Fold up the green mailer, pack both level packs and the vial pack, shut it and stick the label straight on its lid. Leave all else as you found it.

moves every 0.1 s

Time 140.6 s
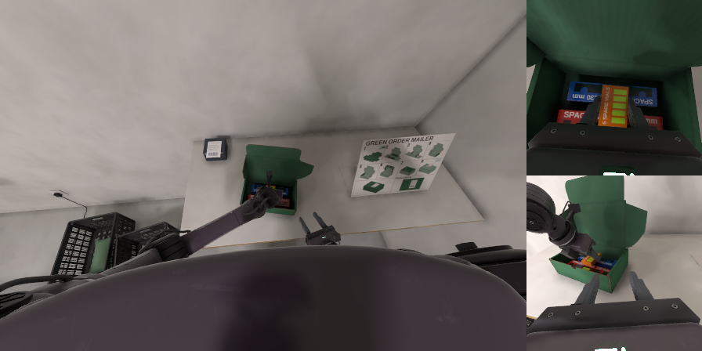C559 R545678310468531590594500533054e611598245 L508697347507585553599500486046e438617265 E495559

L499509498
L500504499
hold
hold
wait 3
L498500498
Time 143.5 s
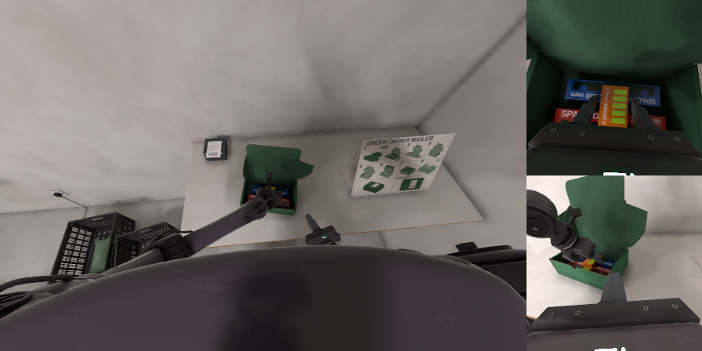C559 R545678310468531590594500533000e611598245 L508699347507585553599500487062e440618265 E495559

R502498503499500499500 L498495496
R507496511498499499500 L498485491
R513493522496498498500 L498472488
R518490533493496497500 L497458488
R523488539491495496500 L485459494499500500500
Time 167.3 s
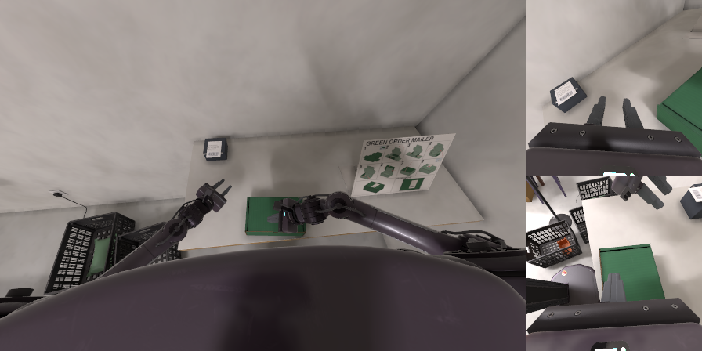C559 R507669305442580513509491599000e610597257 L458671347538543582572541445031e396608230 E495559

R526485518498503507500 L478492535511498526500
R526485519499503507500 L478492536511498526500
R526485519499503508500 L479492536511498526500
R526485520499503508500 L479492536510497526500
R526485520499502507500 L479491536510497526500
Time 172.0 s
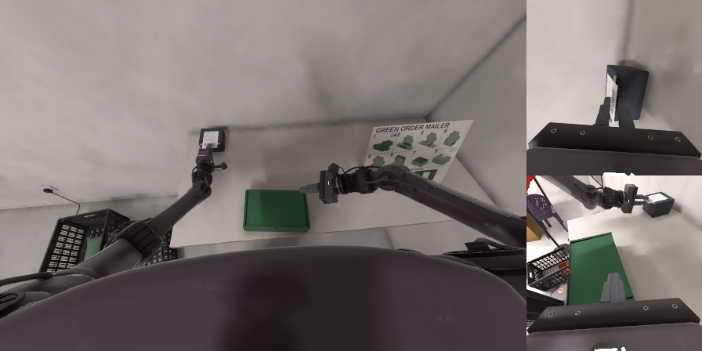C559 R536653327423562516521500598000e623575256 L434671398496521598501598479005e422612270 E495559

hold
hold
L499500497
L499494496
L500480490
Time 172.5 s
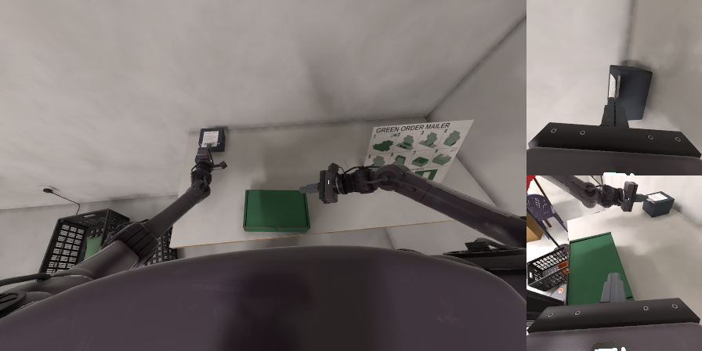C559 R536653326423562516521501598000e623575255 L434667397496520598501598480000e420611268 E495559

L502461481
L510459470
L522472462500501499500
L533487459
L537494460
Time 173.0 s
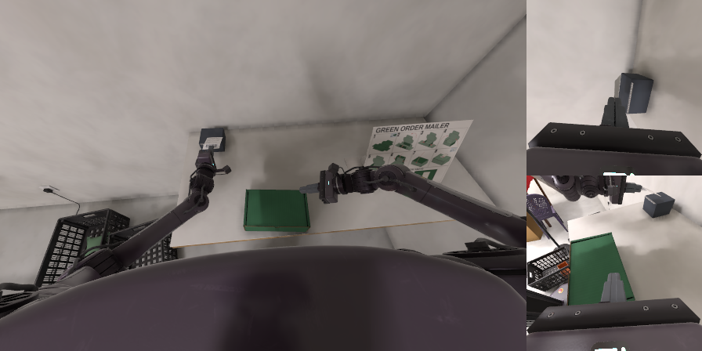C559 R536653327423562516521500598000e624575256 L445653380497521598501598479000e406612255 E495559

L540496460
L540496460501501499500
L540497460e509508487
L540497460500501500500
L541497462500501500500
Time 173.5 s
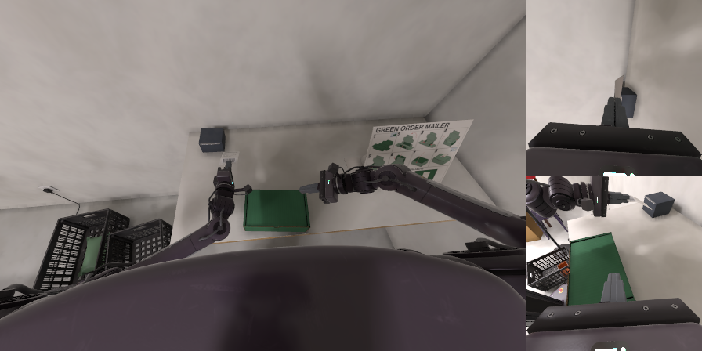C559 R536652327423562516521500598000e623575256 L467651358499522598502598478000e410616245 E495559

L541497462
L541497462501501500500
L541498462501502500500
L541499462
L541500462500501500500
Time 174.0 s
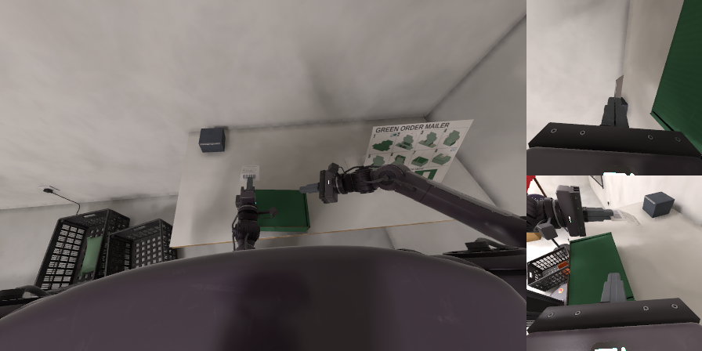C559 R536653327423562516521500598000e623576256 L489651337501521598501598479000e422621237 E495559

L541501462500501500500
L541502462500501500500
L540503461500502500500
L539504460e532500478
L534504464501501501500e533498473
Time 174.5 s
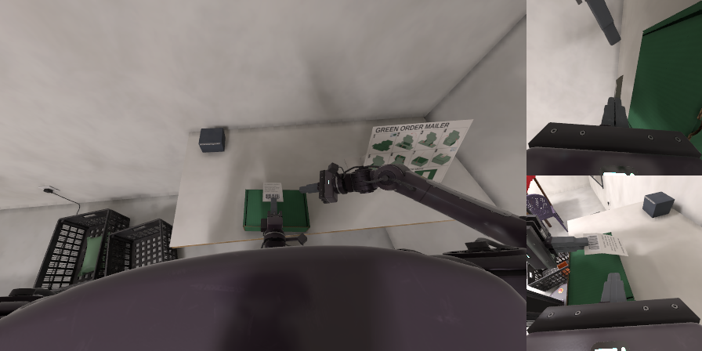C559 R536653327423562516521500598000e623576256 L511652316503521598500598479000e439623227 E495559

L527504471e529495471
L516503481500501500500e519495478
L506501491
hold
hold
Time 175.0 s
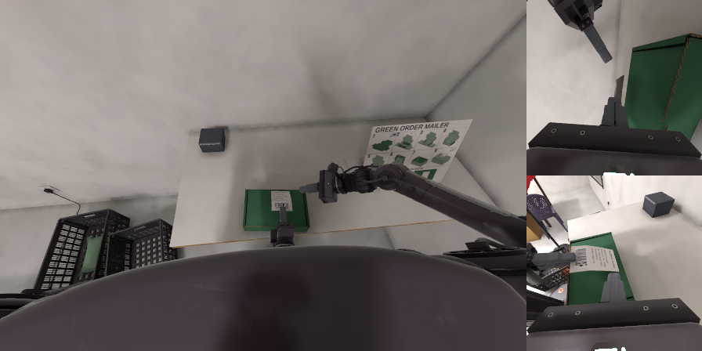C559 R535653327423562516521500598000e623576257 L517654310504521598499598479000e447622218 E495559

hold
R492503499 L501510497
R484507500 L502520495
R476510501 L500519494
R472513501501500500500 L499514495
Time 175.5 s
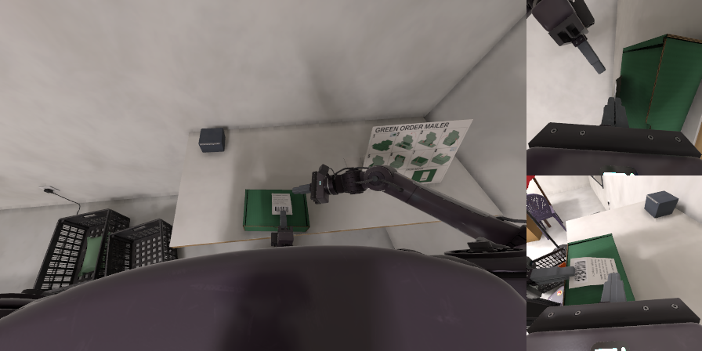C559 R528656328423561517521500598000e620582258 L518661308504521598499598479000e449622218 E495559

R472516501 L498511495
R477519500 L498508494
R487519500 L499507495
R496517499 L500505497
R499515499 L500503498
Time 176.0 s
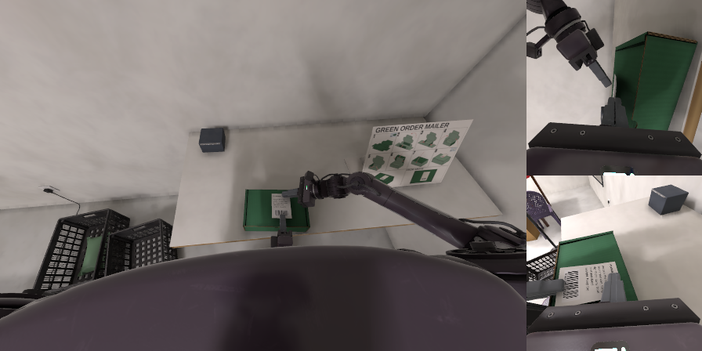C559 R520666328423561517521500598000e613592261 L518665306504521598499598479000e451621217 E495559

R500513499
R499507499
hold
hold
L499499499500500500513
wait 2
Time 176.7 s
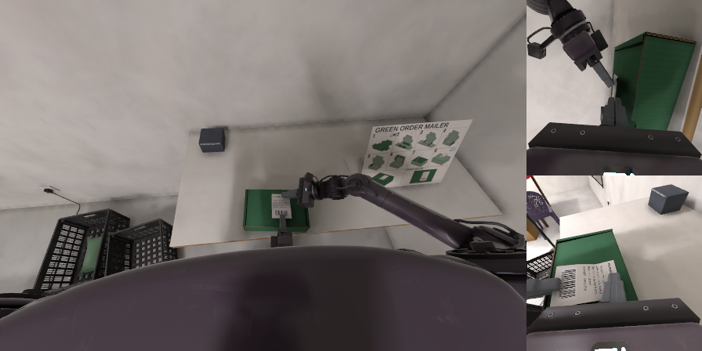C559 R520668329422560517521499598000e612593261 L518665306504521598499598479000e451621218 E495559

hold
hold
hold
hold
hold
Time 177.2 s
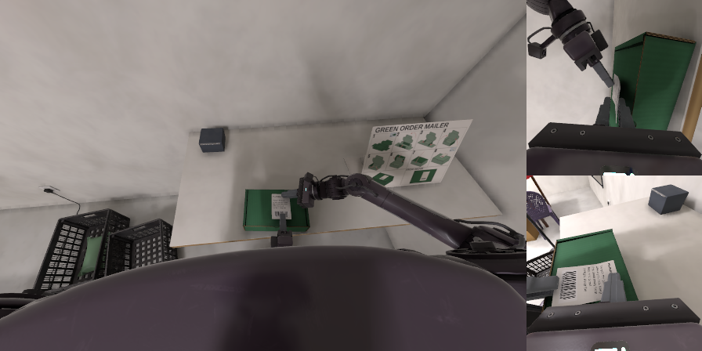C559 R520668329422560517521499598000e612593261 L518665306504521598499598479013e451621218 E495559

L499499496
L499498489
L499496482498500500500
L499493482496500500500e497495482
L499490495489499500500e497495483
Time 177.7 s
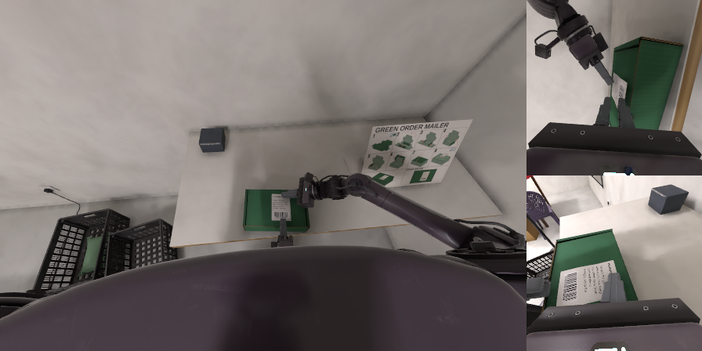C559 R520668329422560517521499598000e612593261 L518664300504524597499597476013e449620213 E495559

L498488513480499501500
L499490529478500501500
L500496538483501500500
L500505536490500500500
L500514524
